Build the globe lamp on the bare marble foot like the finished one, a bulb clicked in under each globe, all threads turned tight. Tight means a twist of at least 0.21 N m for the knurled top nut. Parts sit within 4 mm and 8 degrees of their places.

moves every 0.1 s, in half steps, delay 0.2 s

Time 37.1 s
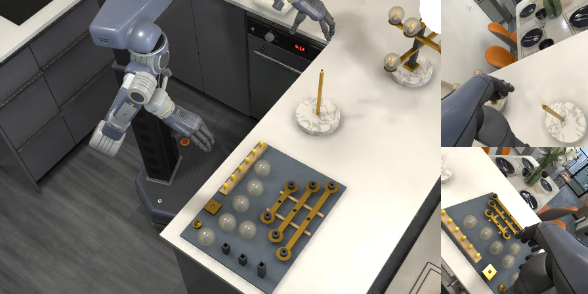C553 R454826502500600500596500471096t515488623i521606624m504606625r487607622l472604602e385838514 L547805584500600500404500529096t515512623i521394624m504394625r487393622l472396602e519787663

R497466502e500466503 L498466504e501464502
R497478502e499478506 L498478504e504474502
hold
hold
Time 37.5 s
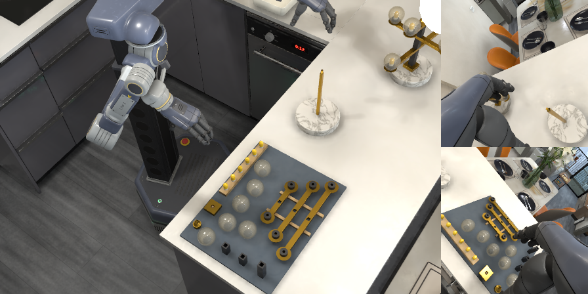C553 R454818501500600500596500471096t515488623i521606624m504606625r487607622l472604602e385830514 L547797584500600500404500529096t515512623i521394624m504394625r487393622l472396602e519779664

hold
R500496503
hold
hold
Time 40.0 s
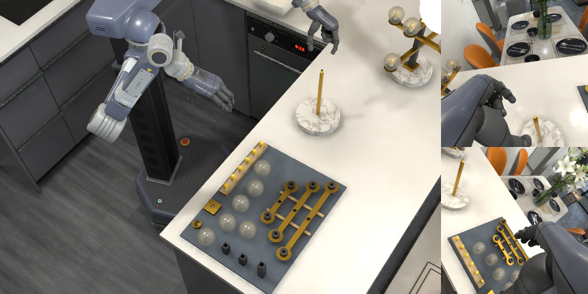C553 R469805518500600500599500485096t515488623i521606624m504606625r487607622l472604602e392809506 L558823584490593464404500528036t515488625i515419625m506456574r490460566l478461559e523806682

hold
hold
R496496505 L498498507m500500499
hold
hold
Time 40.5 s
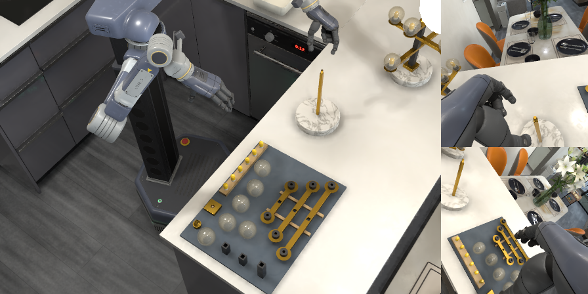C553 R469805518500600500599500485096t515488623i521606624m504606625r487607622l472604602e392810506 L558823584490593464404500528036t515488625i515418625m506456575r490460566l478461559e523806682

R498498504 L498498504
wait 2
B499496495
B498486483
B496473467
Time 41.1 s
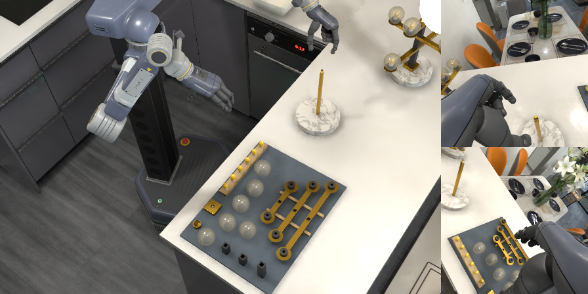C553 R469804518500600500599500485096t515488623i521606624m504606625r487607622l472604602e392809506 L558822584490593464404500528036t515488625i515418625m506456574r490460566l478461559e523806683

B494462454
B492454444
B490448437
B489446434
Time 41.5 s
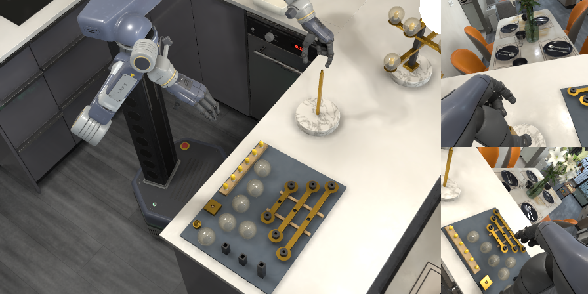C553 R455804507499600499597501477096t515488623i521606624m504606625r487607622l472604602e376809499 L549823564486592464407500536036t515488625i515418625m506456574r490460566l478461559e523806663

B490449437
B491454443
L504498512 B493461452
B495471464
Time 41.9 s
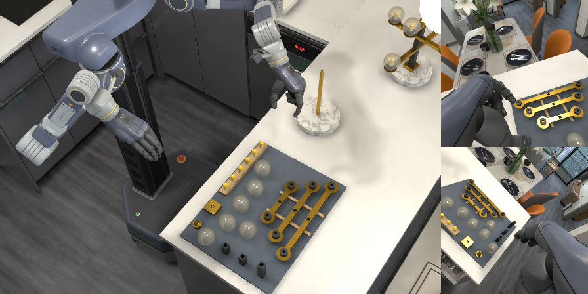C553 R416805478500600500591500458096t515488623i521606624m504606625r487607622l472604602e340809489 L520822517480593468416500554036t515488625i515418625m506456574r490460566l478461559e515806622

R506498508 B497484479
hold
hold
hold
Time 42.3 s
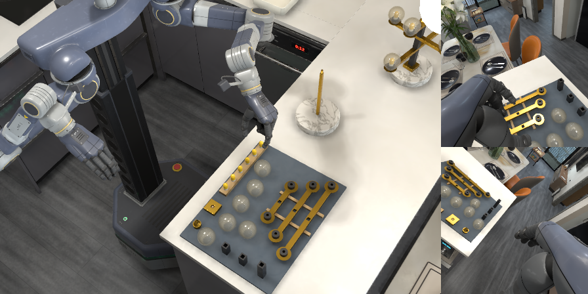C553 R392805467500600500585500448096t515488623i521606624m504606625r487607622l472604602e318809486 L500822494477593471422500563036t515488625i515418625m506456574r490460566l478461559e507806599

hold
hold
R488502494500500497500
R494500499
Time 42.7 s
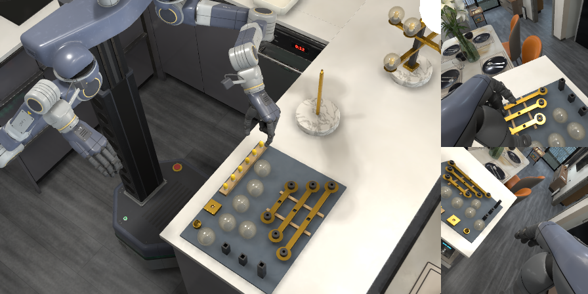C553 R395804470499600499586500448096t515488623i521606624m504606625r487607622l472604602e318809486 L502823496476592470422500563036t515488625i515418625m506456574r490460566l478461559e507806599

hold
hold
hold
L485522504
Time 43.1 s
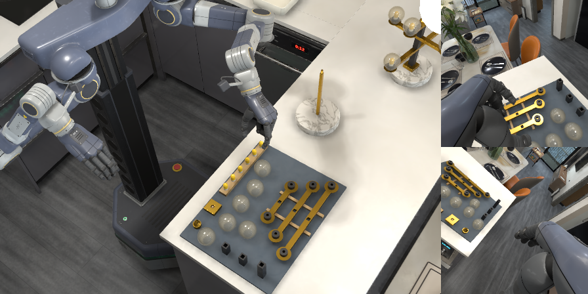C553 R393805468501600500586499448096t515488623i521606624m504606625r487607622l472604602e318810486 L500822495477593471422500563036t515488625i515418625m506456574r490460566l478461559e507806599

L468546502
L456566501
L452578504e494542502
L451584505500498500500e493540500
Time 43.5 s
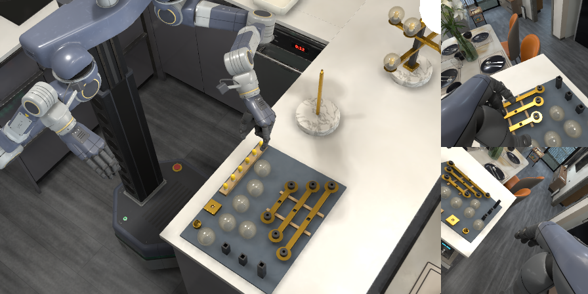C553 R394805468500600500586500448096t515488623i521606624m504606625r487607622l472604602e318810486 L498827495476593471422500563036t515488625i515418625m506456574r490460566l478461559e507809599

L451584505e490542497
L450584503e486546495
L450584503e485548497
L450582503e482546493
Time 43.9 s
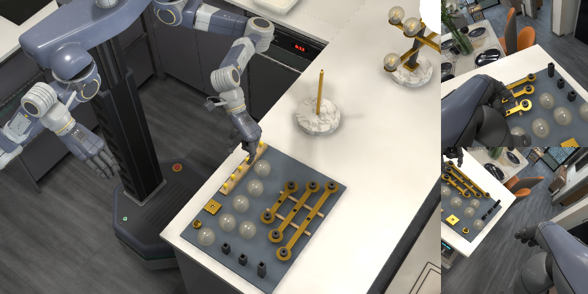C553 R393805468500600500586499448096t515488623i521606624m504606625r487607622l472604602e318810486 L487845495477593470422500562036t515488625i515418625m506456574r490460566l478461559e505818599

L451582505500498500500e481544492
L452582504e478544491
L452580504e475544491
L460568503e478538491
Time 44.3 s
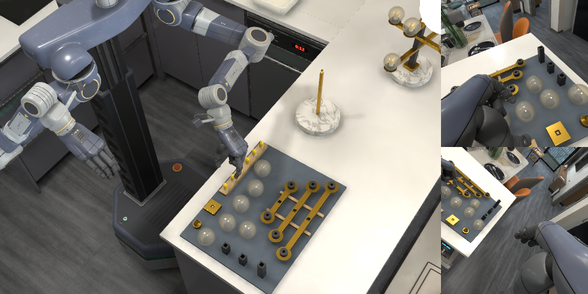C553 R393805468500600500586499448096t515488623i521606624m504606625r487607622l472604602e318810486 L476864496477593470421500562036t515488625i515418625m506456574r490460566l478461559e502828598

L468552504e482528493
L484530505500498500500
hold
hold
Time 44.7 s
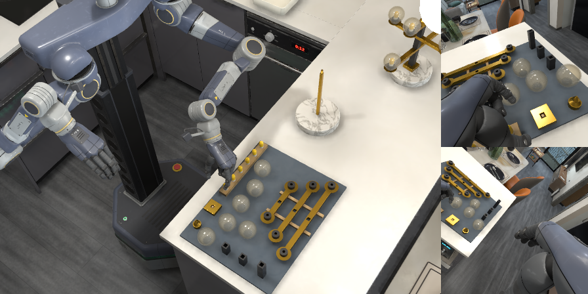C553 R393805468500600500586499448096t515488623i521606624m504606625r487607622l472604602e318810486 L468879496477593470421500562036t515488625i515418625m506456574r490460566l478461559e497836597

hold
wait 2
L500498500
hold
L498498501
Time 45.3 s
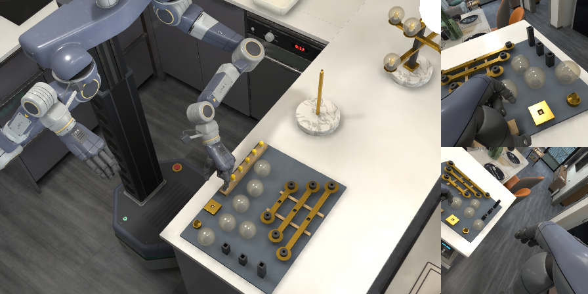C553 R393805468500600500586499448096t515488623i521606624m504606625r487607622l472604602e318810486 L467880496477593470421500561036t515488625i515418625m506456574r490460566l478461559e497837597

hold
hold
B500499500
B500492500
B500483500
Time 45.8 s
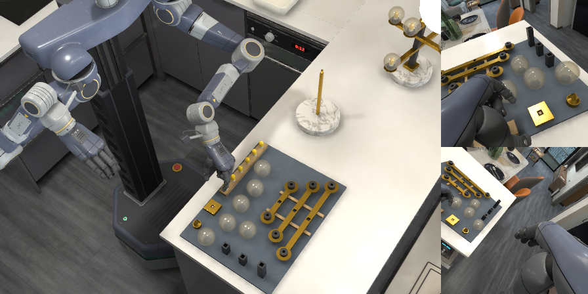C553 R393805468500600500586499448096t515488623i521606624m504606625r487607622l472604602e318810486 L467880495477593470421500561036t515488625i515418625m506456574r490460566l478461559e496837596

B500478500
B500483500
hold
hold
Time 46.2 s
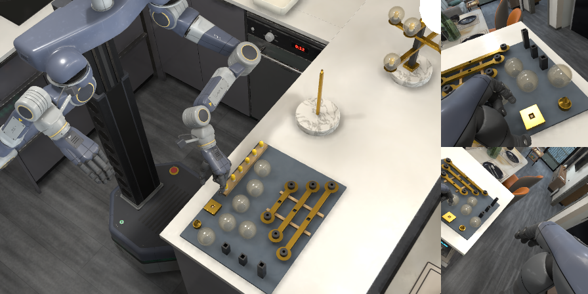C553 R389805463500600500586499448096t515488623i521606624m504606625r487607622l472604602e314810482 L463880490477593470421500561036t515488625i515418625m506456574r490460566l478461559e493837592

hold
hold
hold
hold
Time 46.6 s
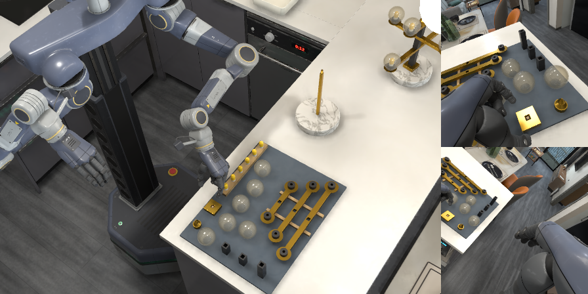C553 R389804463500600499586500448096t515488623i521606624m504606625r487607622l472604602e313809480 L463880490477593470421500561036t515488625i515418625m506456574r490460566l478461559e492837591

hold
hold
hold
hold
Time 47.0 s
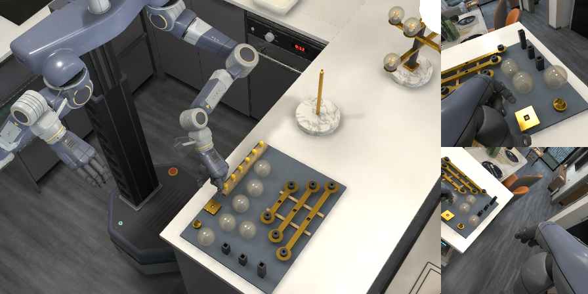C553 R388805462501600500586499448096t515488623i521606624m504606625r487607622l472604602e313810480 L462880489477593470421500561036t515488625i515418625m506456574r490460566l478461559e492837590

L503516498
L502534486
R497500500 L503544480
L505546481500498500500
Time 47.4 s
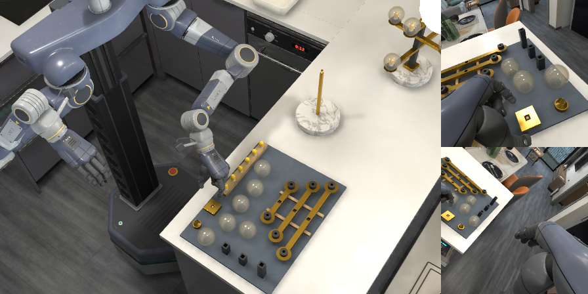C553 R389804463500600500586499448096t515488623i521606624m504606625r487607622l472604602e313810480 L462883489477593470421500561036t515488625i515418625m506456574r490460566l478461559e491838590

L505542486e489510489
L505532494e492506493
L502516499e495504496
L501504502e499502498
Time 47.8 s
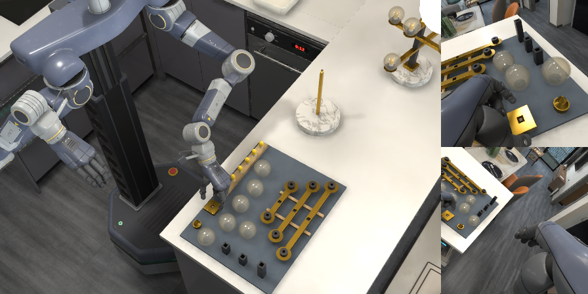C553 R388805462501600500586499448096t515488623i521606624m504606625r487607622l472604602e313810480 L463892484477593470420500560036t515488625i515418625m506456574r490460566l478461559e488841588

hold
hold
L500510503
L500522503t500496500i500504500
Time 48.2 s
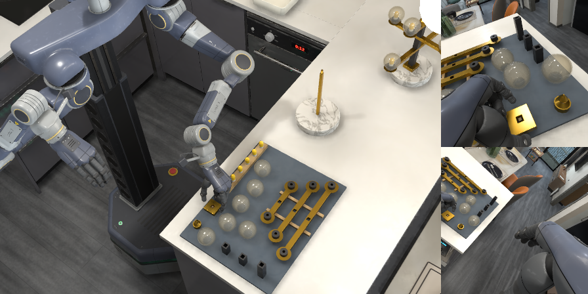C553 R388805462500600500586499448096t515488623i521606624m504606625r487607622l472604602e313810480 L464894484477593470420500560036t515488625i515418625m506456574r490460566l478461559e488841587

L500518503i500505500
L500506503t500496500i500505500
Lt500496500i500505500
Lt500496500i500505500
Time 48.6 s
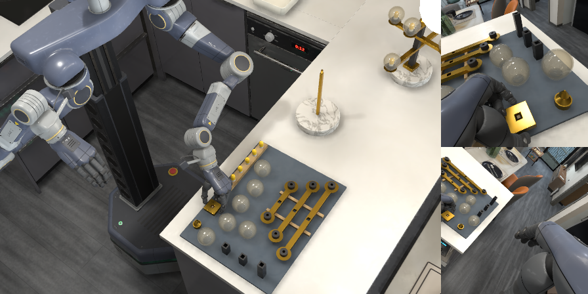C553 R388805462500600500586499448096t515488623i521606624m504606625r487607622l472604602e313810480 L464897484477593470420500560031t515485625i515422625m506456574r490460566l478461559e487843588

Lt500496500i500505500
Lt499500500i500501500
Lt500494499i500507499r500499499
Lt501487497i501513497m500500497r500500497l501500497
Lt502482496i502517496r500500497
